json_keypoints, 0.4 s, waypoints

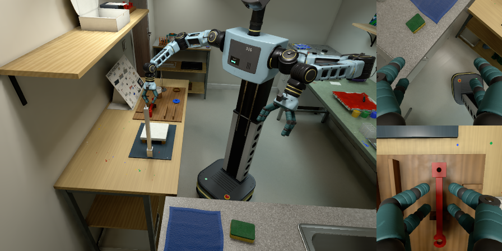R 440 -458 105, 18 19 -96, 71 -70 0, 26, tips 19 -21 131, 19 21 131, -19 21 131, -19 -21 131. L 402 388 375, 42 -3 -91, -9 -100 0, 99, tips 19 58 131, 19 -57 131, -19 -58 131, -19 58 131. Base. Camera 1132 662 886, -55 -58 -60, -74 67 4
{"right": {"points": [417.6, -481.5, 221.0, 423.2, -442.1, 105.5, 456.1, -474.5, 105.3], "thumb": [18.5, -21.4, 130.8], "index": [18.6, 21.0, 130.6], "middle": [-18.6, 20.9, 131.1], "ring": [-18.6, -21.2, 130.8]}, "left": {"points": [351.1, 392.3, 483.6, 396.5, 328.9, 374.7, 407.1, 447.6, 375.2], "thumb": [18.6, 57.9, 131.1], "index": [18.6, -57.4, 131.1], "middle": [-18.6, -57.6, 131.0], "ring": [-18.6, 57.9, 131.2]}, "base": [0.0, 0.0, 0.000]}

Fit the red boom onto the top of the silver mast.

{"right": {"points": [416.6, -483.6, 166.9, 422.1, -444.0, 51.4, 455.2, -476.7, 51.1], "thumb": [18.5, -21.7, 130.7], "index": [18.6, 21.3, 130.7], "middle": [-18.6, 21.3, 131.2], "ring": [-18.6, -21.6, 130.8]}, "left": {"points": [351.0, 392.5, 483.7, 396.4, 328.6, 374.8, 407.0, 448.0, 375.2], "thumb": [18.6, 57.7, 131.4], "index": [18.6, -57.8, 131.0], "middle": [-18.6, -57.8, 131.0], "ring": [-18.6, 58.4, 131.4]}}
